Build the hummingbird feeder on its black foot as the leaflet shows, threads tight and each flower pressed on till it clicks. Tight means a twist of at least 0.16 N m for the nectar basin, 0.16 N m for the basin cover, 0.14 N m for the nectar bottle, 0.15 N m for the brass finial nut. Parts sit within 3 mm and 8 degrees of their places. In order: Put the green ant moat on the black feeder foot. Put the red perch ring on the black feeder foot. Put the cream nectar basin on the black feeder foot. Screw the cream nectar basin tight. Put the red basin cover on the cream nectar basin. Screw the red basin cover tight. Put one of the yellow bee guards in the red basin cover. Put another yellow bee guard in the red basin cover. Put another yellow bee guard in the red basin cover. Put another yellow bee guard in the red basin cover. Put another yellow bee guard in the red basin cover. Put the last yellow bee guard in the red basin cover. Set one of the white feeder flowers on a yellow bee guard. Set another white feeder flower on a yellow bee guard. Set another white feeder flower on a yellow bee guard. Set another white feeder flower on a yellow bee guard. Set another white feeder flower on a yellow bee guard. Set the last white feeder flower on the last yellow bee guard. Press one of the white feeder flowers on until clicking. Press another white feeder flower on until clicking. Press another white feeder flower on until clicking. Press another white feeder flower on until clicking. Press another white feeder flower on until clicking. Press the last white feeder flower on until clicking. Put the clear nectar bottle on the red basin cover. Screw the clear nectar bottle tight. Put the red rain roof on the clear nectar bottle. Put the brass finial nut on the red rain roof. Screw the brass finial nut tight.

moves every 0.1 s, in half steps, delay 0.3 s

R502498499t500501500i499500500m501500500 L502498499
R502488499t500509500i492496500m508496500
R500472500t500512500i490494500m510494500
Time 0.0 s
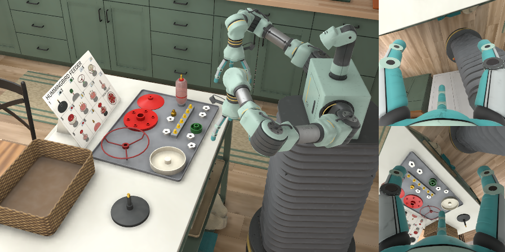C539 R548761667500600500499500400142t500418647i571541647m429541647e573725729 L543772585500600500502500600142t500582647i571459647m429459647e565724519

R497438499t500511500i491494500m509494500
R493402498t500508499i491495499m509495499
R489368498t500506500i491495500m509495500
R486346497t500505500i491495500m509495500
R484336497t500506500i490494500m510494500e549364442
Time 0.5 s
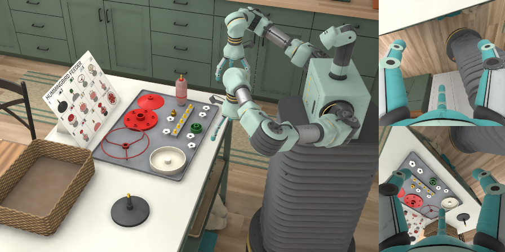C539 R548758667500600500499500400125t500429647i561535647m439535647e573723728 L542773585500600500502500600142t500582647i571459647m429459647e565724519

R484332497t500507500i490494500m510494500e563352428
R482332498501498502500t500508500i490494500m510494500e572352410
R480332497501496502500t500508500i490494500m510494500e574358386
R471392498501484502500t500508500i496498500m504498500
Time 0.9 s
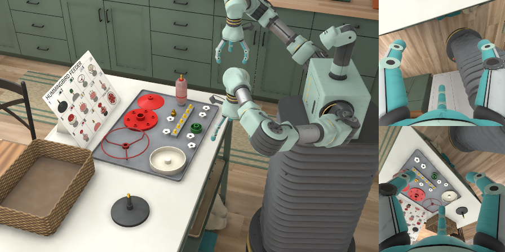C539 R545735667501600500499500400104t500437647i551529647m449529647e578705722 L542772584500600500502500600142t500582647i571459647m429459647e565724519

R458484496499468503500t500508500i496498500m504498500
R452578498501454502500t500508500i497498500m503498500
R449636501500450500500t500501500i499499500m501499500
R456656503500452500500t500509499i486492497m514492497
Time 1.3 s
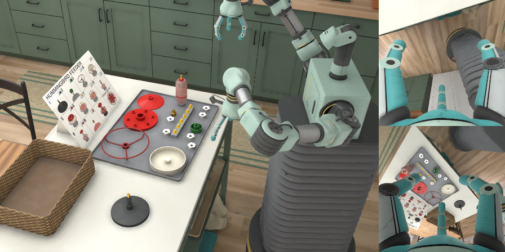C539 R541709666501600500501500400081t500446647i540523647m460523647e590682706 L543772584500600500502500600142t500582647i571459647m429459647e565724519

R464660500498454501500t500504500i499499500m501499500
R469660496499454503500t500511498i488493497m512493497
R468660495499454503500t500501500i505503501m495503501
R466660495498456501500
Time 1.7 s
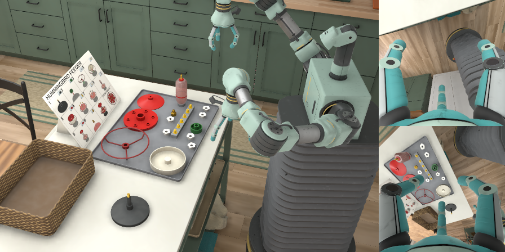C539 R533726666501600501527500404071t500453647i536521647m464521647e582691710 L542773584500600500502500600142t500582647i571459647m429459647e565724519

R464660496498456501500
R464662496500456500500
R465660498500454500500
R465660498500454500500
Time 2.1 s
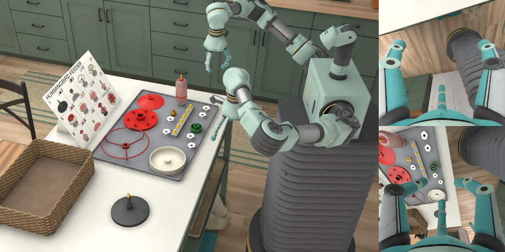C539 R527752666500600500551500414062t500459646i533519646m467519646e573708717 L543772584500600500502500600142t500582647i571459647m429459647e565724519

R465660498498454501500
R464662496499454503500
R464660496499456503500
R465654498501458502500
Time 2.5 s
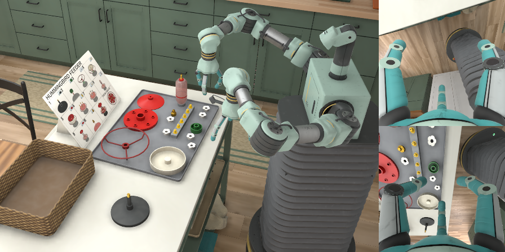C539 R521779665501600500572500430068t500458646i536521647m464521647e566723719 L542773584500600500502500600142t500582647i571459647m429459647e565724519

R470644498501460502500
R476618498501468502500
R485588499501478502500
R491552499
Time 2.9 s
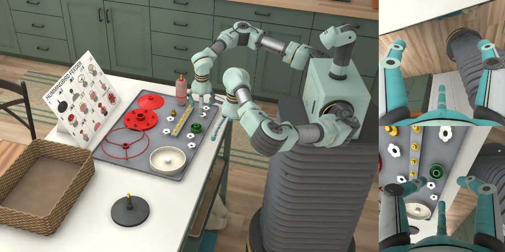C539 R514806665500600500587500450068t500458646i536521647m464521647e561739717 L542772584500600500502500600142t500582647i571459647m429459647e565724519

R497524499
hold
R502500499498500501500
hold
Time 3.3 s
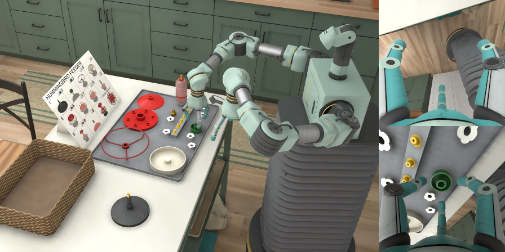C539 R511823665500600501593500464068t500458646i536521647m464521647e559749714 L542773584500600500502500600142t500582647i571459647m429459647e565724519

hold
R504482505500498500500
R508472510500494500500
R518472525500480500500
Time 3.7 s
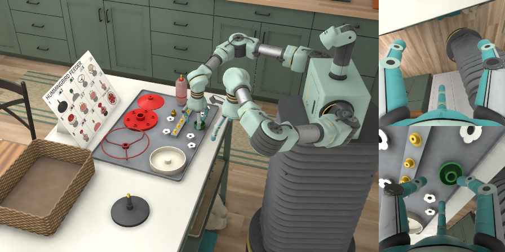C539 R510824664500600500594500465068t500458646i536521647m464521647e559750714 L543772584500600500502500600142t500582647i571459647m429459647e565724519

R526488537500464500500
R524506538500464500500
R518516527500474500500
R509516514
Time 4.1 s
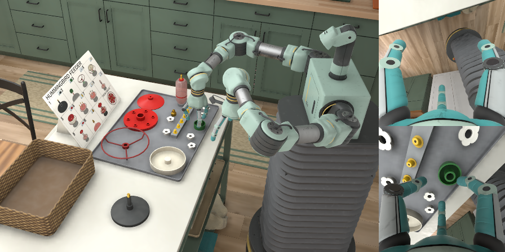C539 R511822666500600500595500468068t500458646i536521647m464521647e560748715 L542773584500600500502500600142t500582647i571459647m429459647e565724519

R506510504500494500500
hold
hold
hold
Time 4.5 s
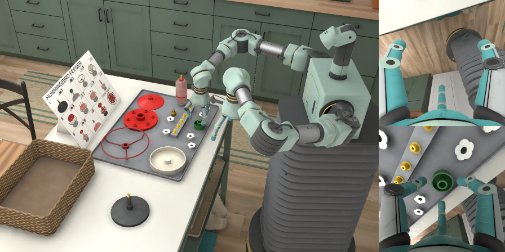C539 R514823671500600500599500484068t500458646i536521647m464521647e563748720 L543772585500600500502500600142t500582647i571459647m429459647e565724519

hold
hold
R503494501
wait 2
R504496499
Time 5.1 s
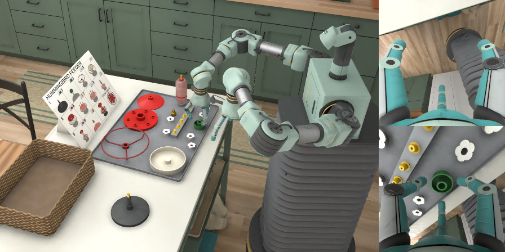C539 R514824671500600500599500485068t500458646i536521647m464521647e563748720 L542772584500600500502500600142t500582647i571459647m429459647e565724519

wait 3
R502504499
R502512499
R502526499
R502536499
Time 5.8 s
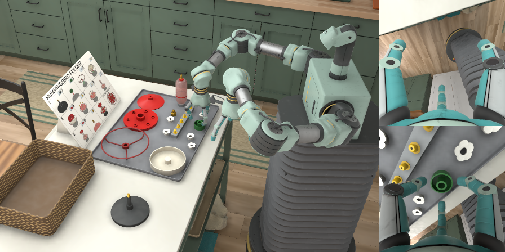C539 R515824671500600500599500485068t500458646i536521647m464521647e563748720 L542772584500600500502500600142t500582647i571459647m429459647e565724519

R502536499
R502528499
hold
hold
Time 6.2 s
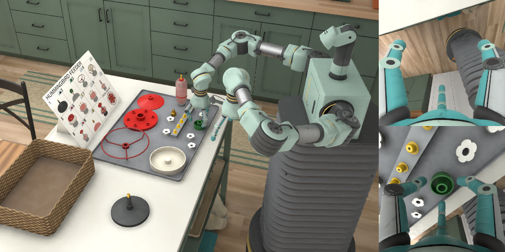C539 R514827671500600500599500485068t500458646i536521647m464521647e563750720 L542772584500600500502500600142t500582647i571459647m429459647e565724519

hold
hold
Rt500505500i496498500m504498500
hold
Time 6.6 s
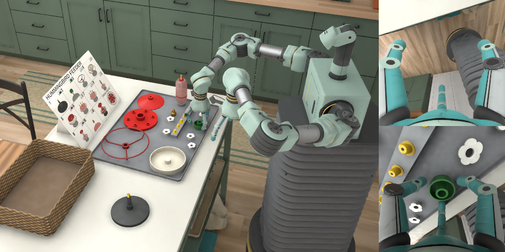C539 R514831671500600500599500485068t500458646i536521647m464521647e562753720 L542772584500600500502500600142t500582647i571459647m429459647e565724519

Ri496498500m504498500
Rt500504500i496497500m504497500
Rt500504500i496497500m504497500
Rt500504500i496497500m504497500
Rt500504500i495498500m505498500
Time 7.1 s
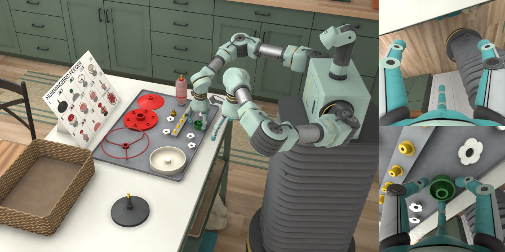C539 R514831671500600500599500485059t500463646i533519647m467519647e562753720 L542772584500600500502500600142t500582647i571459647m429459647e565724519

Rt500501500i498499499m503499499
Rt500505499i492496498m508496498
Rt500509497i487493495m513492495
R502492499t500511497i485492495m514491495
R502480499i486492495
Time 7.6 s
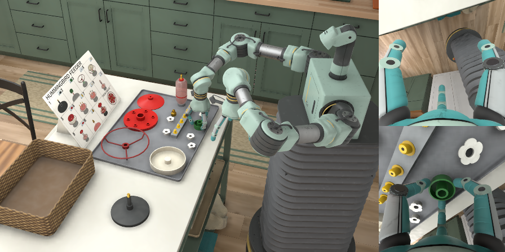C539 R514831671500600500599500485053t500466647i530517647m470517647e562753720 L542772584500600500502500600142t500582647i571459647m429459647e565724519

R502468499
R502460499i487493496
R502466499t500511497
hold
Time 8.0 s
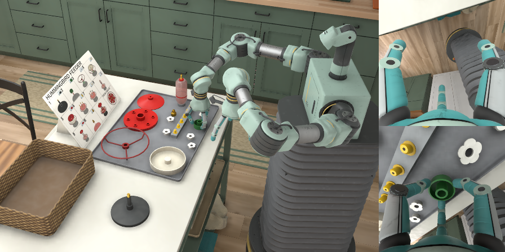C539 R514830671500600500599500485050t500467646i528516646m471516646e562752720 L542773584500600500502500600142t500582647i571459647m429459647e565724519

R504488501
hold
hold
R502498499
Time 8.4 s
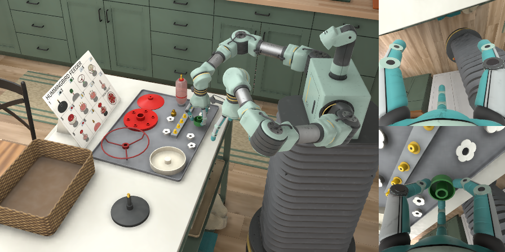C539 R514825671500600500599500485050t500467646i528516646m471516646e563749720 L543772584500600500502500600142t500582647i571459647m429459647e565724519

R502496499 L504496501
R502488499e495492493 L504488499e499492503
R502472499e495476493 L502470499e499476503
R502452499e495458493 L502452499e499458503
R502436499e496446495 L503436501e499444503
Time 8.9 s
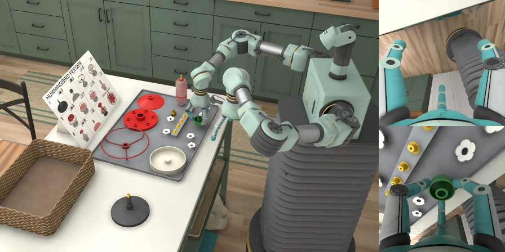C539 R514825671500600500599500485050t500467646i528516646m471516646e563749720 L543772584500600500502500600142t500582647i571459647m429459647e565724519

R502430499e496442495 L504432501e499440503
R503436501i488492495e496444495 L504438501e499442503
R503450501e495452493 L502452499e496452501
L502472499
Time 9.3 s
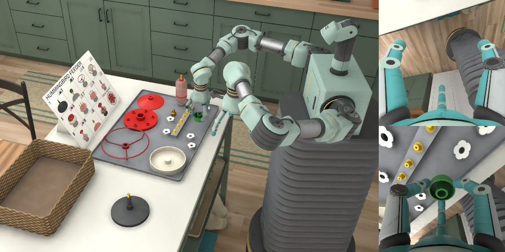C539 R514817671500600500599500485050t500467646i528516646m471516646e563743720 L542765584500600500502500600142t500582647i571459647m429459647e565719519

hold
hold
hold
hold
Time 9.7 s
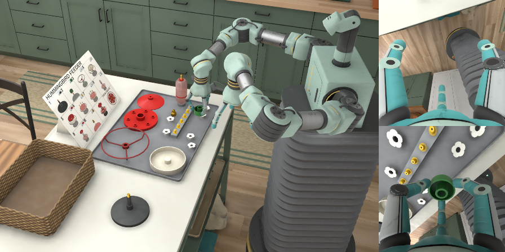C539 R514810671500600500599500485050t500467646i528516646m471516646e563734720 L543757584500600500502500600142t500582647i571459647m429459647e565710519

hold
hold
B502502501
R502496499 B506507504
B513514509
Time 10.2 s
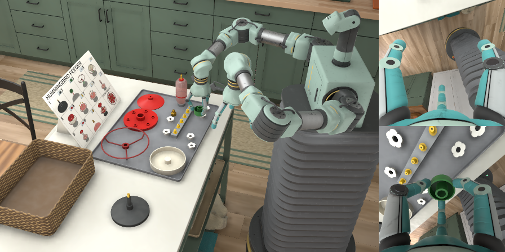C539 R514810671500600500599500485050t500467646i528516646m471516646e563734720 L543758584500600500502500600142t500582647i571459647m429459647e565710519

R498498494502500499500 B521522514
B528530518
B533537522
B538543525
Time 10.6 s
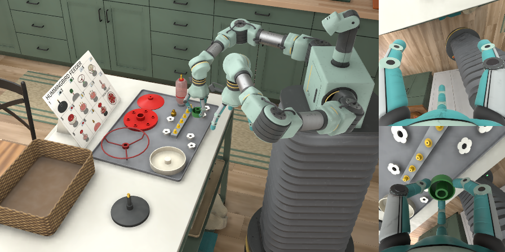C539 R511810666500600499599500487050t500467646i528516646m471516646e559734716 L541757580500600499500501600142t500582647i571459647m429459647e563710515

B542547528
B545551530
B546553532
B547554532
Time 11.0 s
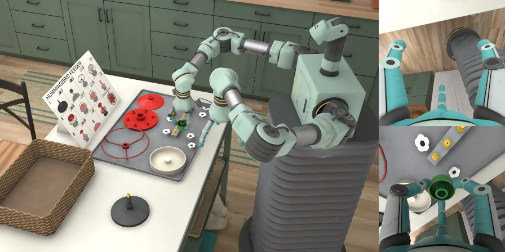C539 R493810640500600500600500493050t500467646i528516646m471516646e540734696 L528758556500600500493500600142t500582647i571459647m429459647e557710496

B547553532
B546552531
B544549529
B540544526
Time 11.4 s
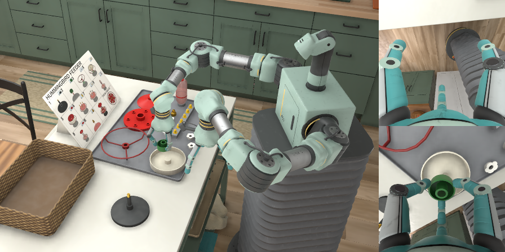C539 R473810604500600500600500502050t500467646i528516646m471516646e515734665 L515758524500600500485500599142t500582647i571459647m429459647e549710467

R505496502 B535539523
B530533520
B524526516
B517518512
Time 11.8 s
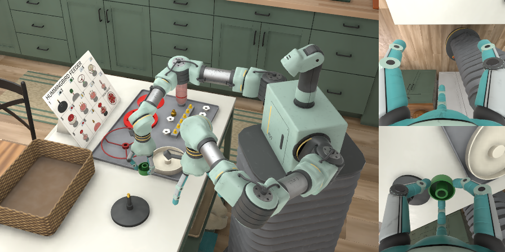C539 R457810570500600501599500510050t500467646i528516646m471516646e494734633 L506758493500600500477500597142t500582647i571459647m429459647e544710438

B510511507
hold
hold
hold
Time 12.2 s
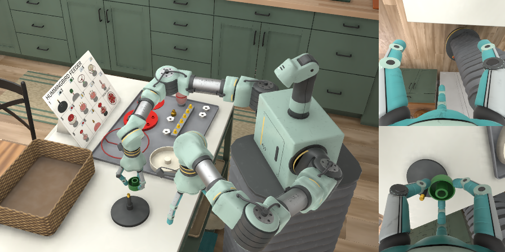C539 R450810552500600501599500514050t500467646i528516646m471516646e483734615 L502758477500600500472500596142t500582647i571459647m429459647e543709422

Rt500511496i489492496
hold
hold
hold
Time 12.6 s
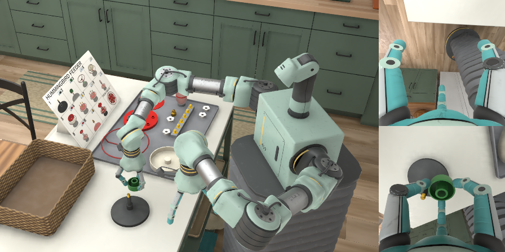C539 R450810552500600500599500515050t500467646i528516646m471516646e482734613 L503757478500600500472500596142t500582647i571459647m429459647e543709421

hold
hold
hold
hold
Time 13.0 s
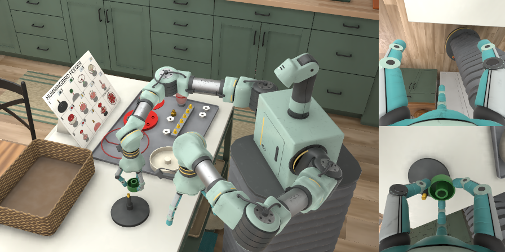C539 R450810551500600500599500515050t500467646i529516646m471516646e482734613 L502758477500600500472500596142t500582647i571459647m429459647e543710421

hold
R502482499
R501464497
R500426494
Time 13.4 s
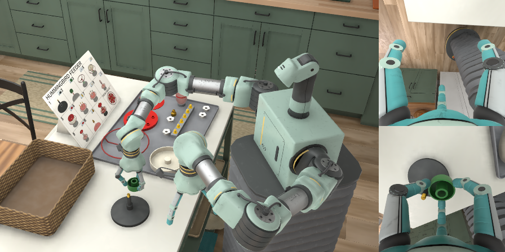C539 R450810552500600500599500515050t500467646i529516646m471516646e482734613 L502757477500600500472500596142t500582647i571459647m429459647e543710421

R500400487
R493402469i488493497m513491495
R489432451
R484496438
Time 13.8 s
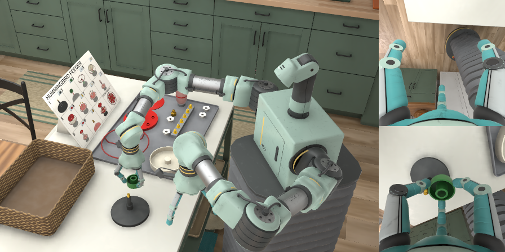C539 R450803551500600500599500515050t500467646i529516646m471516646e482731613 L502758477500600500472500596142t500582647i571459647m429459647e543710421

R482550438
R486574456
R494564477
R499536492
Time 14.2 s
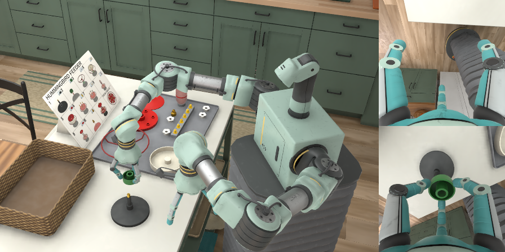C539 R447795543500600500599500515050t500467646i529516647m471516646e481724606 L502757477500600500472500596142t500582647i571459647m429459647e543710421

hold
R503502501
hold
hold
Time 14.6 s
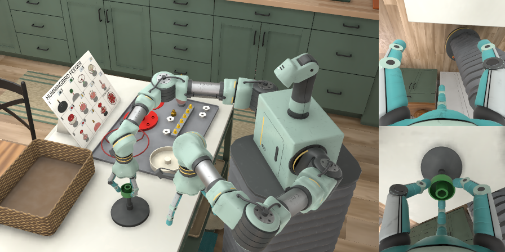C539 R446805539500600500599500515050t500467646i529516647m471516646e480731600 L502758477500600500472500596142t500582647i571459647m429459647e543710421

hold
R501504502
R501510504
R501516504
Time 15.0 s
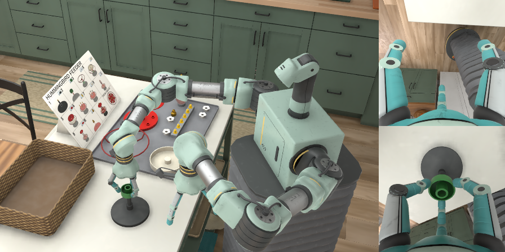C539 R446805539500600500599500515050t500467646i529516647m471516646e480732599 L502757477500600500472500596142t500582647i571459647m429459647e543710421

R503518501
R503522501
R503526501
R503536501
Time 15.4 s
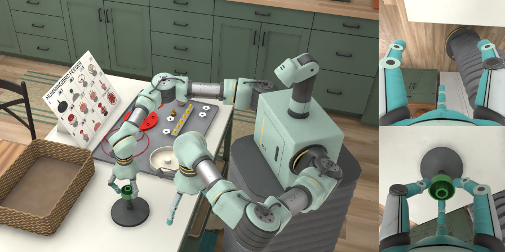C539 R445807539500600500599500515050t500467646i529516647m471516646e479733599 L502757477500600500472500596142t500582647i571459647m429459647e543710421

R503544501
R503548501i487493495m512490495
R503548501
R503538501
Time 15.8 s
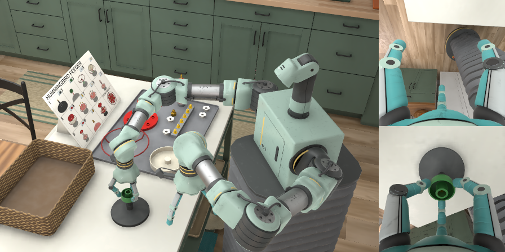C539 R445812539500600500599500515050t500467646i529516647m471516646e479736599 L502757477500600500472500596142t500582647i571459647m429459647e543710421

R503526501
R503512501
hold
Ri489492496m514492495
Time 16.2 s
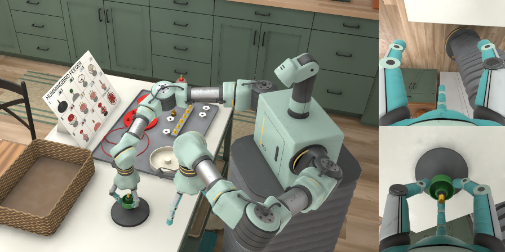C539 R445820539500600500599500515050t500467646i528516646m470515646e479741598 L502758477500600500472500596142t500582647i571459647m429459647e543710421

hold
hold
Rt500506498i494496498m507496498
R503498501t500499500i499500500m500499500
R503496501t500498500i501501500m498500500
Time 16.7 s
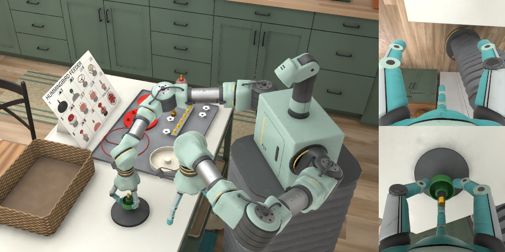C539 R445821539500600500599500515050t500467646i528516646m471516646e480742598 L502757477500600500472500596142t500582647i571459647m429459647e543710421

R503494501t500497500i502501500m497501500
R502486499t500497500i503502500m497502500
R502476499t500494500i507504500m494504500
R503466501m495504500
R503464501
R503474501m499502500
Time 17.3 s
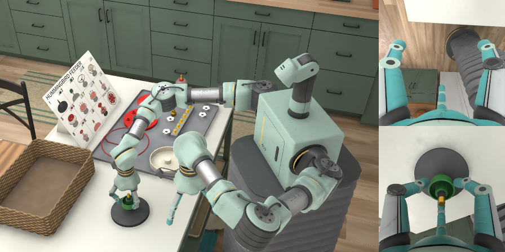C539 R445821539500600500599500515056t500463646i530517646m468517646e480742598 L502758477500600500472500596142t500582647i571459647m429459647e543710421

hold
R503494501
R503496501
hold
